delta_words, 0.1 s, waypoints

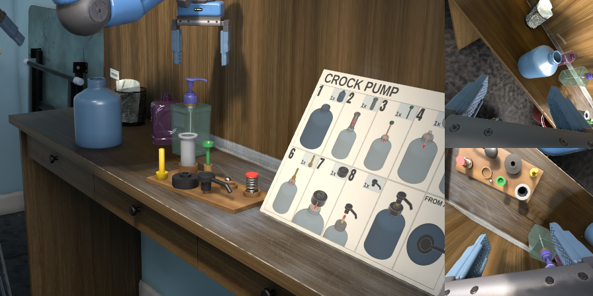R -45 226 1530, 1 100 -1, -98 1 19, 94. L -524 223 1687, 49 77 42, 87 -39 -29, 94. Base. Camera 483, 0 27 96, 100 -1 0

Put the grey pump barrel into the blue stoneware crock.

R right 2 up 2 near 7 tipaway 1 L right 2 up 3 near 7 tipaway 0 B497499498
